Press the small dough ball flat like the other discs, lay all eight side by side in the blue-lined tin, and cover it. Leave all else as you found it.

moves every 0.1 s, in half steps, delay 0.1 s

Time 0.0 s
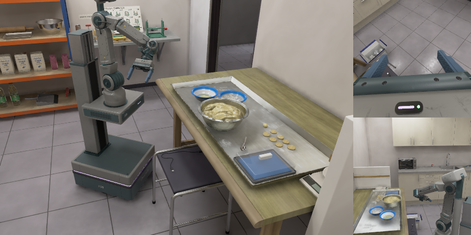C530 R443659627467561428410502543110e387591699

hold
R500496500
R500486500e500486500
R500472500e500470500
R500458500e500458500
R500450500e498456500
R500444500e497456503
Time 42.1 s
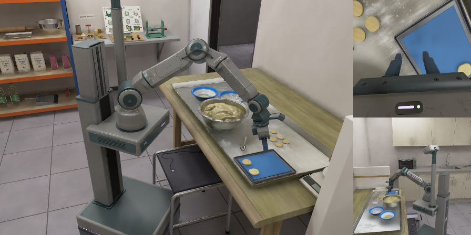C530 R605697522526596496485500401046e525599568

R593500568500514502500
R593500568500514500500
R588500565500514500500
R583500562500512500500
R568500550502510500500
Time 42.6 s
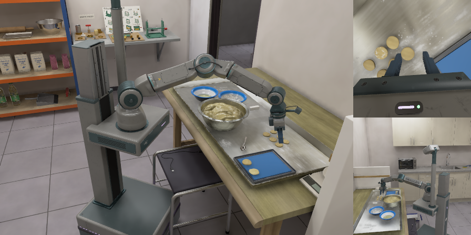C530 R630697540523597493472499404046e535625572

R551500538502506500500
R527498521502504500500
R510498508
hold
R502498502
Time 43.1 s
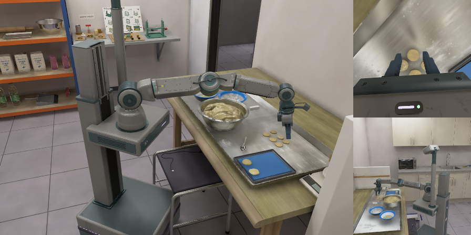C530 R638697547522597492467500406046e538637565

hold
hold
R498518498500500500495
R497536497
R498542498
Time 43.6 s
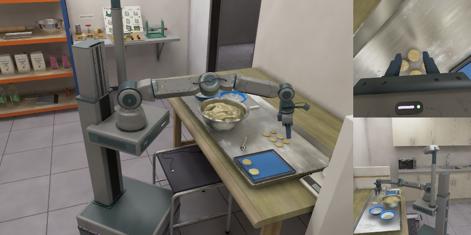C530 R638699547523597492467500406041e538638565

R500534498
R500526500
R500524500
R500514500
hold
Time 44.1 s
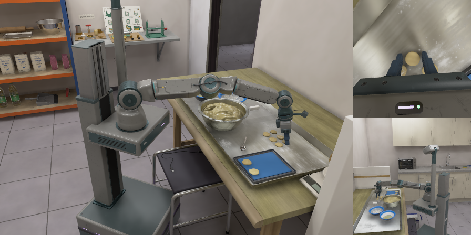C530 R638707546523597492467500406041e539641565

R500502500
R500502500500500500486
hold
R500504502
hold
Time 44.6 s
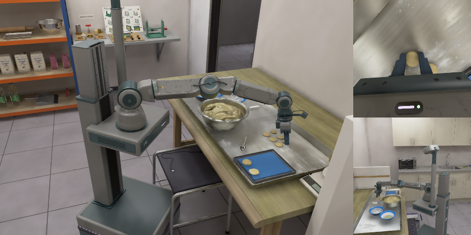C530 R638707546523597492467500406027e539641565

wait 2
R498484498
R494464493
R485450479500498500500
R473456463500496500500
R456472440500492500500
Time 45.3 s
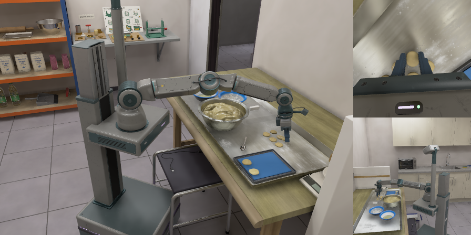C530 R637702545523597492468500405027e538635567

R440488421500488500500e476414501
R429500409500486500500
R426502406500484500500
R426502408498484500500
R428500405498486500500
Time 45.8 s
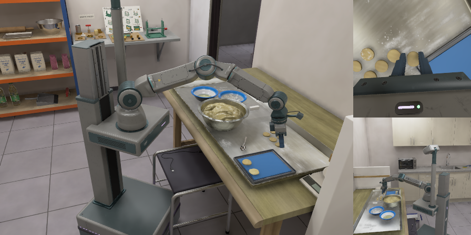C530 R622699526524597495478501402027e533616566

R428502407500486502500
R428502407500484502500
R429502409500484500500
R432500413500486500500
R446500430500490500500
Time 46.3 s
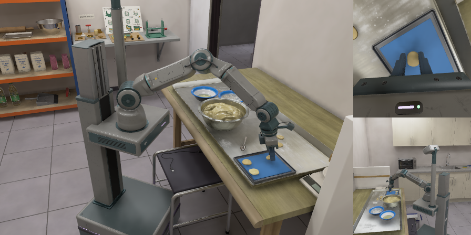C530 R604699502524597498492500400027e528605554

R463500451498492500500
R483500477
R492500492
hold
hold
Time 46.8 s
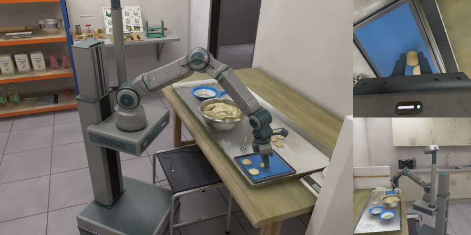C530 R596699491524597499498500400027e525602547

R498512498
R493524495
R493530495
R498522498500500500512
R500514500
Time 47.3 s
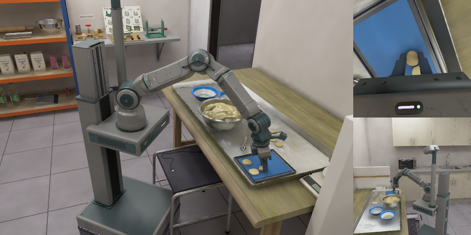C530 R595703491524597499498500400027e526603546

hold
hold
hold
hold
R504478507
R510460518500500500509
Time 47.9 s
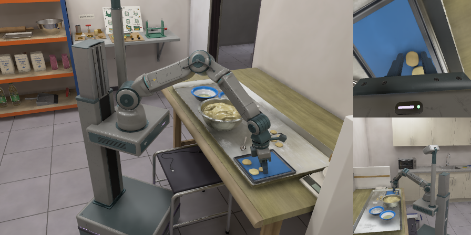C530 R595704491524597499497500400039e526603546

R526458543
R542474569
R555488590
R559496600
R562498603
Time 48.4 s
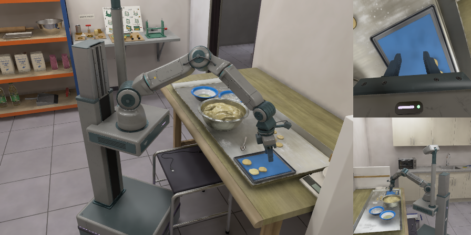C530 R604697506524597499498500400048e526602554

R562500605
R562500605502498500500
R562500603
R562500603
R562500603
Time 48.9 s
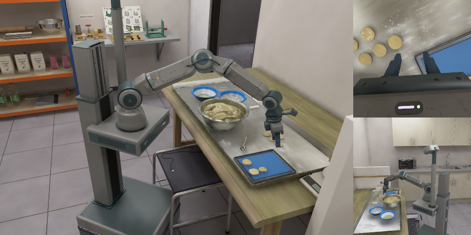C530 R621697535524597500498500400048e531612570

R562500603
R558500598
R548500578
R533500556
R516500527
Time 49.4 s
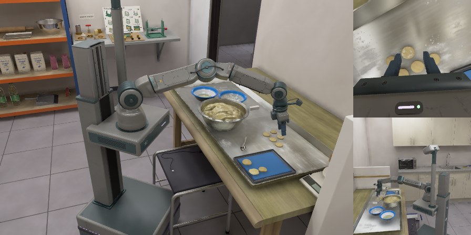C530 R634697557524597499498500400048e535625575

hold
hold
hold
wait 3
R502500498
hold
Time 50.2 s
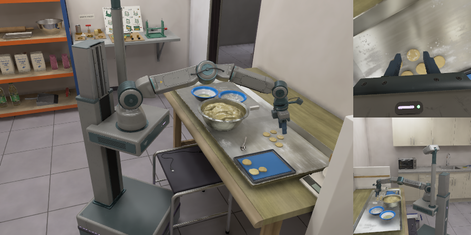C530 R635697558524597499498500400048e535626575

hold
hold
R498518500500500500496
R498536498
R498544498
